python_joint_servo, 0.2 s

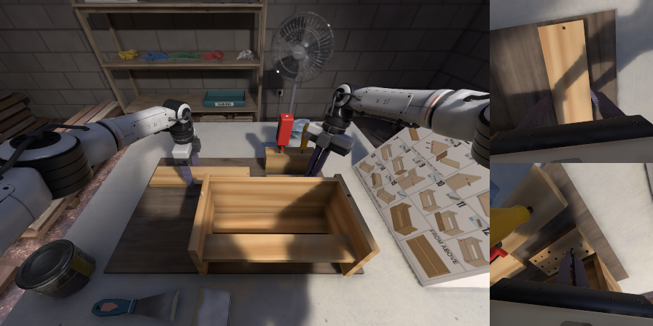R joints 96 23 -121 47 -49 82 61, 567 -212 85, -21 22 -95, -71 -71 0, 6. L joints 83 13 -99 36 -86 78 -66, 632 190 26, 0 0 -100, 100 0 0, 90. Torso joints 318. Base. Head 0 43. Camera 153 0 533, 73 0 -68, 0 -100 0
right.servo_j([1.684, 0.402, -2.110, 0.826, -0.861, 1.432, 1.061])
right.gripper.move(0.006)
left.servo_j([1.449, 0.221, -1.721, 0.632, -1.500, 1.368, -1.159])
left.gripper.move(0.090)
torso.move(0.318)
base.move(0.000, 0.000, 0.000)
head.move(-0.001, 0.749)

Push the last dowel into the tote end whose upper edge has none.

right.servo_j([1.684, 0.402, -2.109, 0.826, -0.861, 1.433, 1.061])
right.gripper.move(0.000)
left.servo_j([1.449, 0.222, -1.722, 0.634, -1.500, 1.368, -1.158])
left.gripper.move(0.079)
head.move(0.002, 0.749)
